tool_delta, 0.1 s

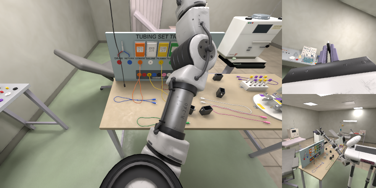R -140 -173 527, -97 -23 3, 14 -49 86, 11. Base. Head 0 45. Camera 625, 0 71 71, 100 0 0

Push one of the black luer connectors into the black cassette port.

R500500500500500500489 B500500500 E501500
